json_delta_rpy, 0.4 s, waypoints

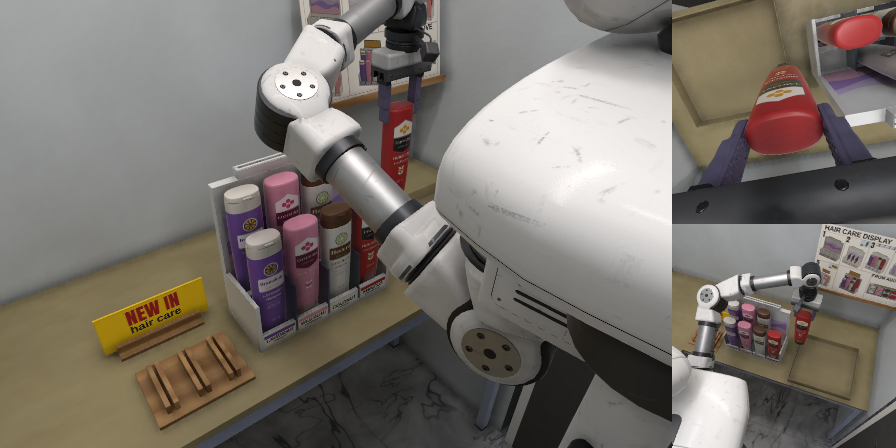R 646 -323 358, 0 -1 -100, 15 99 -1, 63. Base. Camera 118 397 701, 57 -59 -57, -72 -70 0

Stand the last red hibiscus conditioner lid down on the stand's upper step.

{"arm": {"position": {"x": 21.1, "y": 106.5, "z": -2.2}, "rotation": {"roll": 0.3, "pitch": 0.7, "yaw": -1.1}, "grip": 0.51}}
